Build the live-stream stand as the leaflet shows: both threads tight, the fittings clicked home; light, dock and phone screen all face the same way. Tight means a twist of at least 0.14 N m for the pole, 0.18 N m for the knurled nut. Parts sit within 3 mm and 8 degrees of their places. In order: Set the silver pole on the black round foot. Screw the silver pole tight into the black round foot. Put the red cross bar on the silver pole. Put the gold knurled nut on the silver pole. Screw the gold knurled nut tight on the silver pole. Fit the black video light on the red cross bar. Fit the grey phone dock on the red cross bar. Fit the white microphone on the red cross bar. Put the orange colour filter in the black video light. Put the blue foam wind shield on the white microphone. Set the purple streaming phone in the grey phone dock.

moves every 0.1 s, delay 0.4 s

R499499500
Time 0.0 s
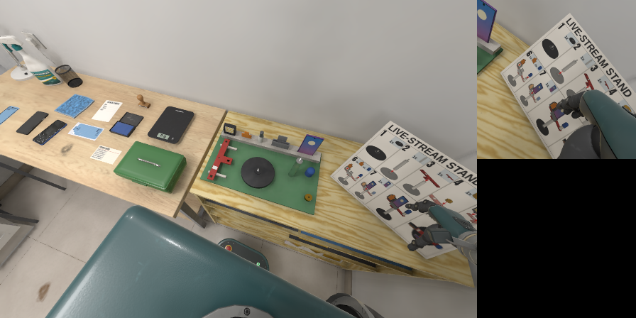C561 R618637270500600499541501591096t515488623i521606624m504606625r487607622l472604602e578617179 E525561

hold
Ri501500500r500489501l500498501
R498500500i502500500m501500500r500458494l502476507
Ri502500500m502500500r502437467l506446496
Rm502500500r503450448l507440468
Rl505462455
Rl501489465
Rl500500486
Rr500501495l500501494
B498504502
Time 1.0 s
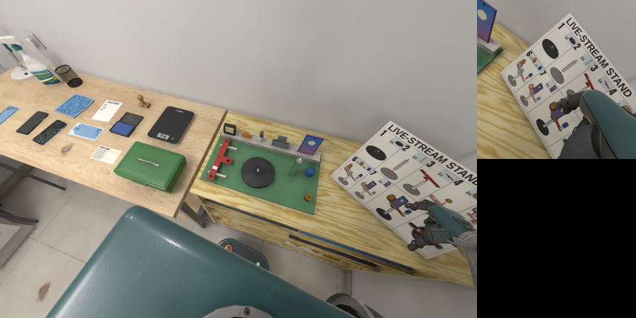C561 R618638270500600499541501591096t515488623i523605624m506606625r489542590l477549597e577617179 E525561

B493516509
B486531517
B480543523
B477549526
B477549527
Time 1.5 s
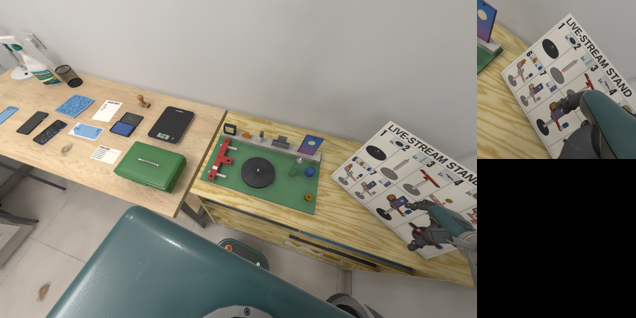C561 R618638270500600499541501591096t515488623i523606624m506606625r490540567l478538560e577617179 E525561

B480542524
B486530517
B493514508
hold
hold
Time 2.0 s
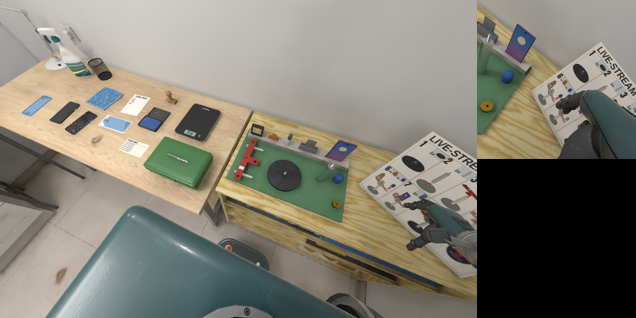C561 R618637270500600499541501591096t515488623i523606624m506606625r490540566l479539560e578617178 E525561

hold
hold
hold
hold
hold
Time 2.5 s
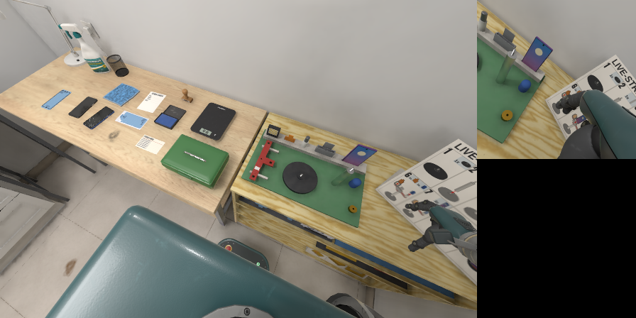C561 R619638270500600499541501591096t515488623i523606624m506606625r490540566l479539560e578617179 E525561

hold
hold
hold
hold
R498499500
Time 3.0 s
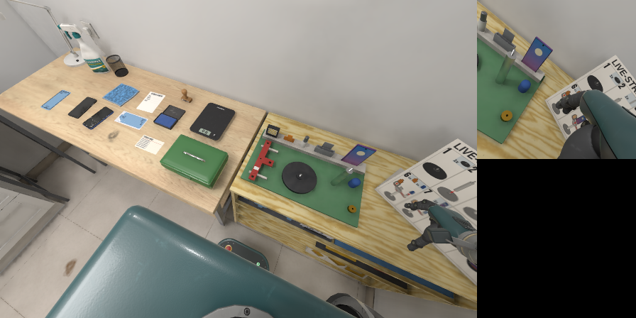C561 R618637270500600499541501591096t515488623i523606624m506606625r490540566l479539560e578617179 E525561

Re503504500
R499499500e505507501
Re507509501
Re508510501
Re508512502
R498498500e509513502
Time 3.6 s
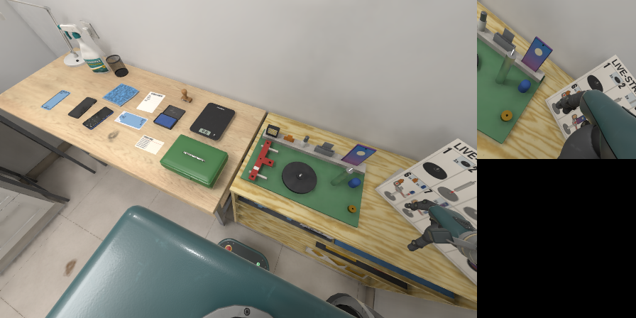C561 R618637270500600499541501591096t515488623i523606624m506606625r490540566l479539560e578617179 E525561

Re510513503
Re511513503
Re511513503
R499499499e511513503
Re511513503
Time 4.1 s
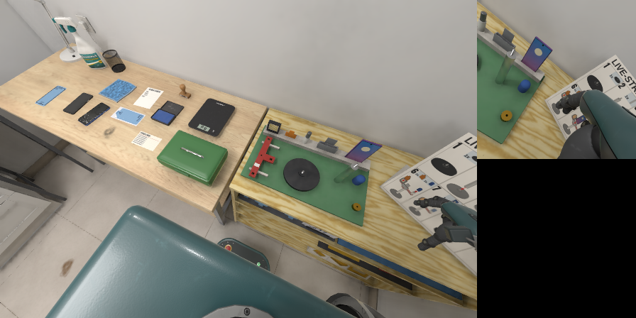C561 R618628270500600499541501591096t515488623i523606624m506606625r490540566l479539560e582614180 E525561

Re511513504
R499500500e510512504
Re508509503
Re507507502
hold
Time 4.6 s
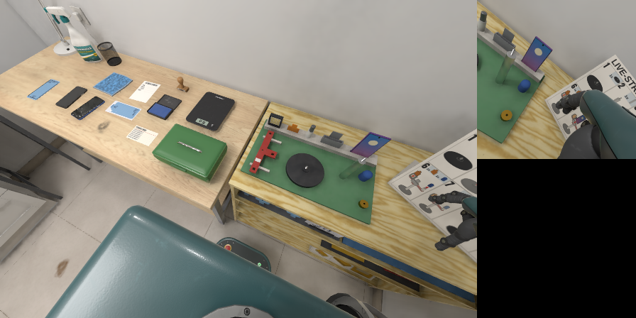C561 R618617270500600499541501591096t515488623i523606624m506606625r490540566l479539560e588610182 E525561

R498500500e502505501
hold
hold
hold
hold
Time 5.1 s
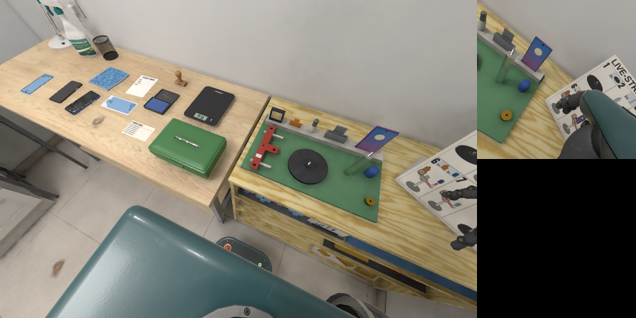C561 R618610270500600499541501591096t515488623i523606624m506606625r490540566l479539560e592607183 E525561

E495499
E474494
E442487
E410481
E389476
E387476
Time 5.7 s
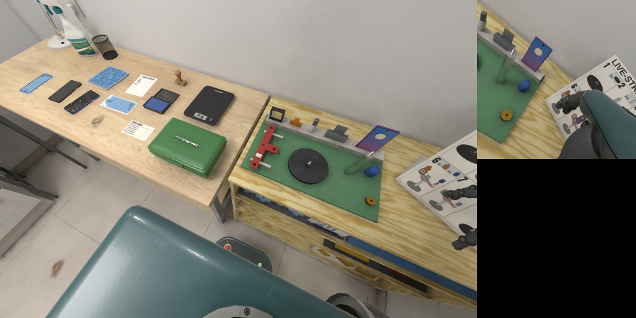C561 R618609271500600499540501592096t515488623i523606624m506606625r490540566l479539560e593607184 E524561

E405479
E438487
hold
hold
hold
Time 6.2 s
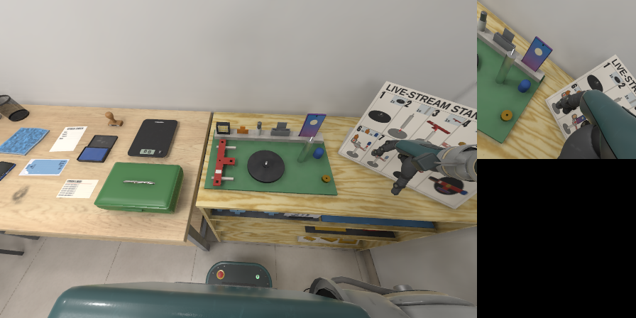C556 R592610317500600499498501600096t515488623i523606624m506606625r490540566l479539560e605608228 E499556

hold
hold
hold
hold
hold
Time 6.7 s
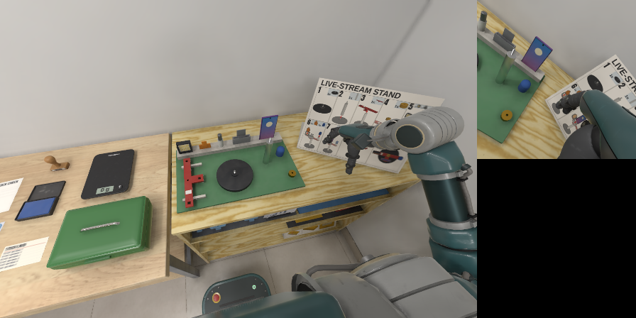C553 R572611335501600499477501597096t515488623i523606624m506606625r490540566l479539560e604609251 E487553

R496500501500498500500
R491500503500496501500
R487500505500495502500e498502509
R483500507500493502500e497503512
R478500509500491502500e497502515
R474499510501489503500e497500517
R471499511501487503500e496500519
R469499511501486503500e496499521
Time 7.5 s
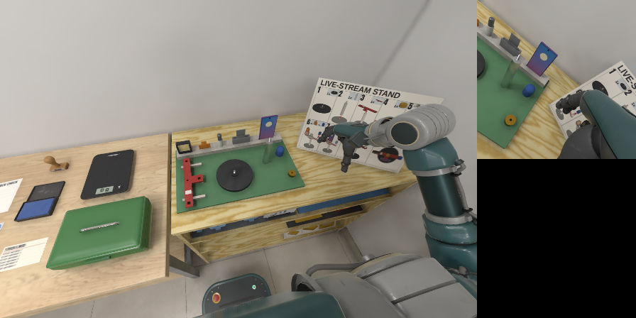C553 R568611337499600499471501596096t515488623i523606624m506606625r490540566l479539560e604608253 E487553

R466498511501485503500e496497523
R464497511500484503500
R463495510501483503500
R463495509501482503500e495492526
R464495508501482502500e496488526
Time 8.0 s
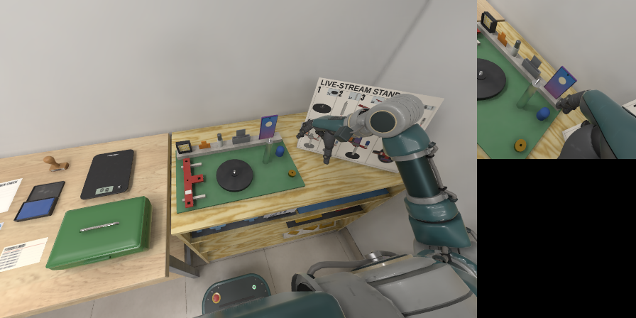C553 R553611343494600499450498587096t515488623i523606624m506606625r490540566l479539560e602608263 E487553

R466495508501483501500e496485526
R468495507501483501500e497484525
R470495506501484501500e498481524
R474495506501485500500e499479522
R477495506501486500500e498477521
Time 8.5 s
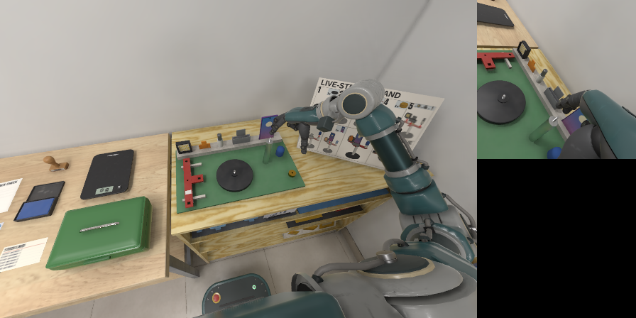C553 R534609348491600497425496566096t515488623i523606624m506606625r490540566l479539560e600603278 E487553

R481496506501488499500e499475519
R486496506501489499500e500475516
R491496507501491499500e502473513
R495497508501492498500e502473511
R499497509501494498500e502473509
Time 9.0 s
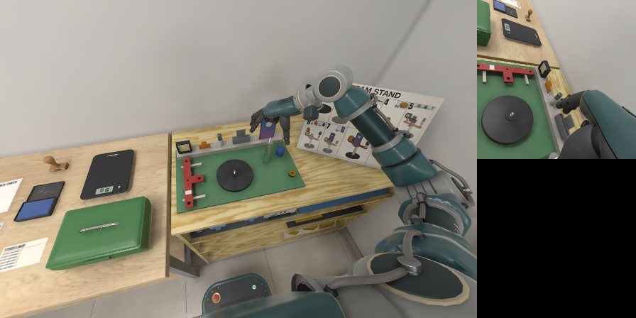C553 R520607352493600495410495543096t515488623i523606624m506606625r490540566l479539560e598593291 E487553

R502497509501495498500e503474506
R505497509e503476504
R508496510501498499500e503476503
R510496510501499499500e504479500
R511496510502500499500e503480500
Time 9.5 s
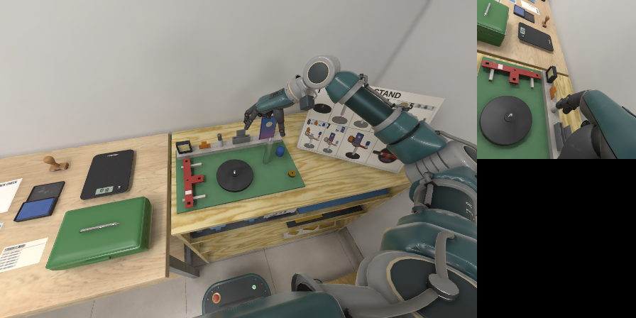C553 R518606357497600496404498529096t515488623i523606624m506606625r490540566l479539560e598579298 E487553

R511497509e503483499
R512496508501501499500e503485498
R512496508501501499500e502487499
R511496507502501499500e502488499
R510497506e502490499
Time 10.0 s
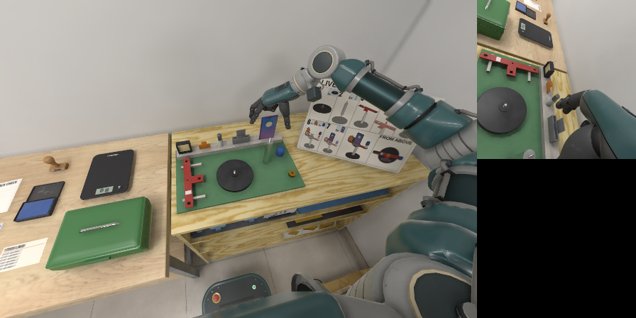C553 R523605363499600497403500526096t515488623i523606624m506606625r490540566l479539560e600566300 E487553

R508497504501501500500e502493498
R505498502e502497498
R503499501500501500500e502499499
R501498500e501499499
Re499500499
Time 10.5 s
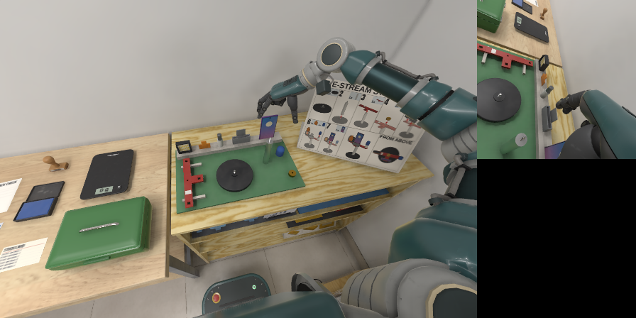C553 R529603368500600499404500528096t515488623i523606624m506606625r490540566l479539560e601559299 E487553

hold
R499500498
hold
hold
hold
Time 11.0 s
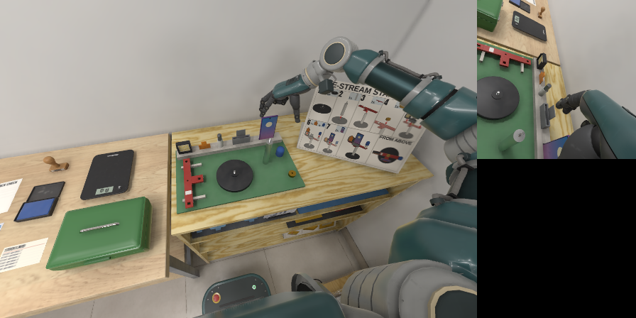C553 R530603369500600499404500529096t515488623i523606624m506606625r490540566l479539560e601558298 E487553

R499499498
R499499497
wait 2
R499499499
R498500499t500502500i500495501m500498500
R495509495t500507501i500490501m500493500
R490522491501500499500t500512501i500486501m500488500
R488533489t500514501i501488500m500488500
R487540489t500512500i501489500m500488500
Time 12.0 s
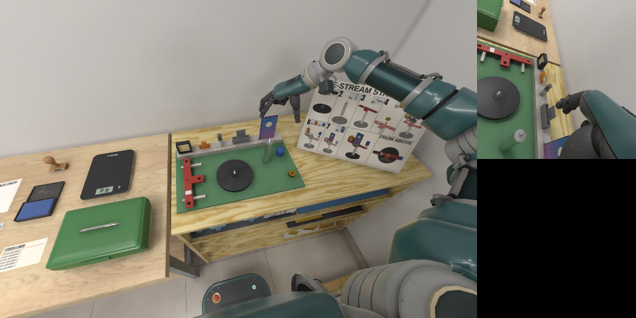C553 R530603368500600499404500529096t515488623i523606624m506606625r490540566l479539560e602558298 E487553

R491542492t500511500i500489500m500488500e499508501
R496540496t500513500i500489500m500488500
R499531498t500506500i500496500m500489500
R499524498t500504500i500496500m500495500
R499513499t500503500m500496500
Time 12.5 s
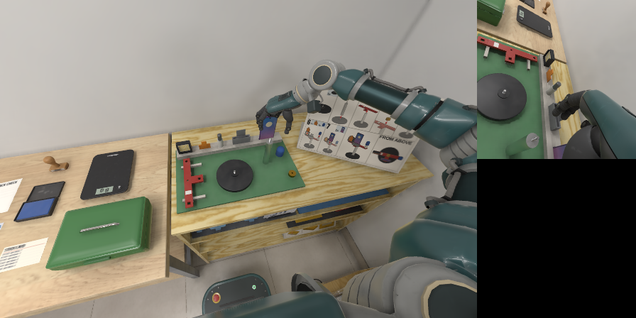C553 R526616365501600500404501529071t515504625i524587626m506591625r490540566l479539560e602562298 E487553

hold
Rt500506499i500496499m500496499r500500499l500501499
R499499498t500501500i500499500m501500500r500500499l500501500
Rt500501500i500498500m500499500r499500500
Rt500505500i500494500m500494500r500500501
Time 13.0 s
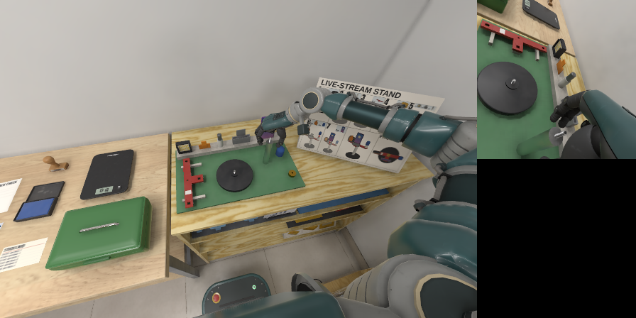C553 R525631364501600500404501529048t515515624i524577626m506578625r490540566l479539560e601565299 E487553

Rt500511500i500488500m500488500
Rt500511500i500488500m500488500
Rt500510500i500495500m500495500
Rt500503500i500496500m500496500
Rt500503499i499496499m500498499r500500499l501500499
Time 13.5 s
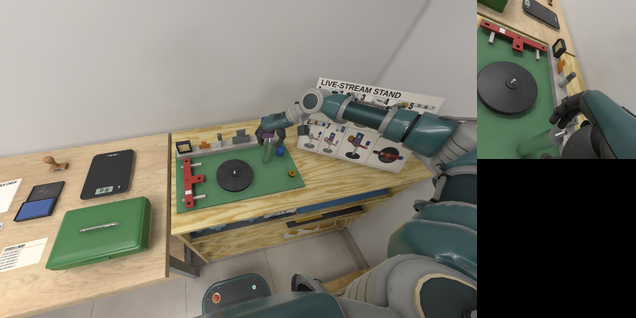C553 R525631364501600500404500529039t515519624i524573625m506574625r490540566l478540560e601565299 E487553

Rt501509497i499493498m500495498r500500497l501500498
R499499499t502516495i498491497m500494497l501500497
R499491499r500500497
R499481498500501500500t502516495i499490497m499493498r500500497l500500498
R495477498501509500500r500500497l500500498
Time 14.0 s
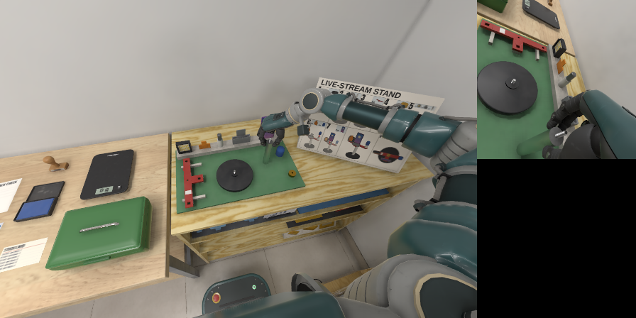C553 R525631364501600500404500529020t515528625i524563626m506563625r490540566l479540560e601565299 E487553

R491480497501520500500t501514496r500500497l500500498
R488484497500527500500t501516496i498489497r500500497l500501498
R487487497500529500500l500501498
R485489497500530501500t502516495r500501497l500501498
R484490497500530501500l500501498
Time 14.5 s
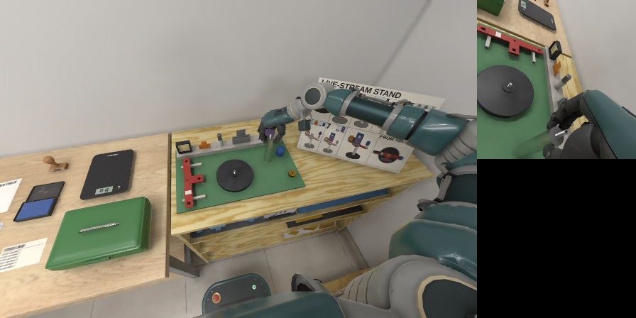C553 R525625364501600500406500534017t515530624i524562626m506561625r490540562l479540556e602563298 E487553

R483492496500530500500e490496512
R483493497501530500500r499501499l500501498e487496515
R482496497501529500500
R483499497500526500500
R488500497500517500500t503516495r500502499
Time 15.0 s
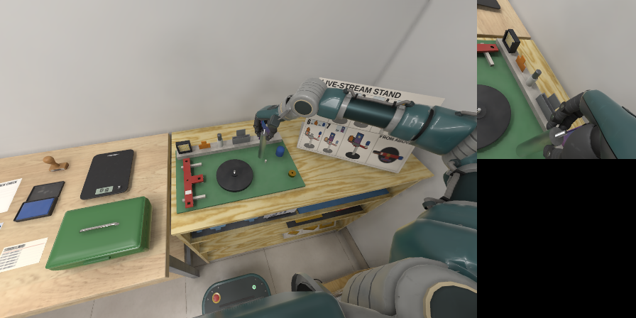C553 R518619363501600500435501576017t514530624i524562626m506561625r490541557l478541552e602561298 E487553

hold
R499499498
hold
R498499498
R490499491
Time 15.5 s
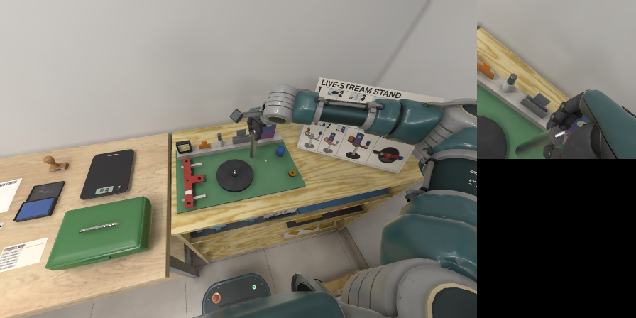C553 R511618362501600500476500597017t515530624i524562626m506561625r490542556l478542551e594561307 E487553

R480499482501500500500
R472499474
R468499470501500500500
R469499472501500500500e481500515
R474499476
